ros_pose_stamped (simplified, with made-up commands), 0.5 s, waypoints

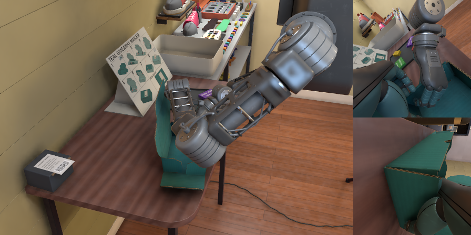R 449 -107 872, 83 3 -56, -13 98 -15, 4, tips 15 38 123, 20 58 123, 4 57 124, -12 55 120. L 434 -56 952, 13 1 -99, -12 99 -1, 47, tips 14 -16 125, 21 -78 125, 4 -78 125, -13 -78 122. Base. Camera 71 1099 1741, 26 -80 -54, -95 -30 -2
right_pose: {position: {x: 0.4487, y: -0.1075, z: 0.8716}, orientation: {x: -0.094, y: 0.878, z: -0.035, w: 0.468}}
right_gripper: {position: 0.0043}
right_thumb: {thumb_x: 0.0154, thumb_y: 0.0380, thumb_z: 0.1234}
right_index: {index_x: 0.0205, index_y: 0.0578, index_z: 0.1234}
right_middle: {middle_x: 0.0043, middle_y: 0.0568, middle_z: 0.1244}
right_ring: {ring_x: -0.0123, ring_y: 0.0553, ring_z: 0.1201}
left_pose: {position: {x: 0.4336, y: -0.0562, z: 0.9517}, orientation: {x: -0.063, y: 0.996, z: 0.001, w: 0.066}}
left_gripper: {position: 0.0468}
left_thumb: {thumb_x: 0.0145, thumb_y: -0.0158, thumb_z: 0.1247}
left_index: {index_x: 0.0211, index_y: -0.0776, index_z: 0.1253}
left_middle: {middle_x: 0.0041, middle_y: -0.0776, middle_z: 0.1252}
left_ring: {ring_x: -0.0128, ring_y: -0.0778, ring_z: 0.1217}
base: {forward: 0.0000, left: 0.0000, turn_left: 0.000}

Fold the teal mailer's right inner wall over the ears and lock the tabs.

right_pose: {position: {x: 0.4481, y: -0.1070, z: 0.8685}, orientation: {x: -0.095, y: 0.869, z: -0.032, w: 0.485}}
right_gripper: {position: 0.0000}
right_thumb: {thumb_x: 0.0094, thumb_y: 0.0560, thumb_z: 0.1154}
right_index: {index_x: 0.0204, index_y: 0.0515, index_z: 0.1211}
right_middle: {middle_x: 0.0041, middle_y: 0.0520, middle_z: 0.1221}
right_ring: {ring_x: -0.0119, ring_y: 0.0526, ring_z: 0.1189}
left_pose: {position: {x: 0.4365, y: -0.0815, z: 0.9392}, orientation: {x: -0.067, y: 0.997, z: 0.000, w: 0.035}}
left_gripper: {position: 0.0466}
left_index: {index_x: 0.0211, index_y: -0.0777, index_z: 0.1252}
left_middle: {middle_x: 0.0041, middle_y: -0.0777, middle_z: 0.1251}
left_ring: {ring_x: -0.0127, ring_y: -0.0774, ring_z: 0.1217}
base: {forward: 0.0000, left: -0.0001, turn_left: 0.000}
